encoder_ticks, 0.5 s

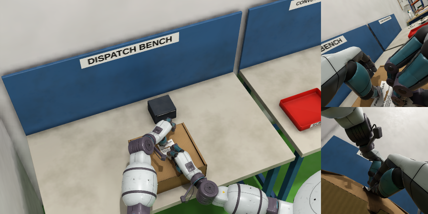R joints 35 12 -53 97 -62 -50 82, 748 104 993, 86 9 -50, 50 1 87, 0, tips 16 53 151, 28 62 153, 6 68 153. L joints 57 30 -41 78 84 -45 -39, 845 69 999, 26 -38 -89, -52 72 -46, 48, tips 22 -24 153, 30 -93 155, 6 -93 155. Torso joints 551. Base. Camera -230 619 2610, 59 -28 -76, -45 -89 -2
2451,2187,1450,3152,1340,1484,2986,0,16,53,151,28,62,153,6,68,153,2698,2384,1579,2931,3003,1536,1601,48,22,-24,153,30,-93,155,6,-93,155,551,0,0,2048

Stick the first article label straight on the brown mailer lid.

2455,2191,1451,3152,1344,1493,2988,0,30,74,144,29,46,146,6,58,148,2692,2380,1583,2922,3011,1542,1578,67,19,-5,153,30,-94,155,6,-93,155,550,0,0,2048
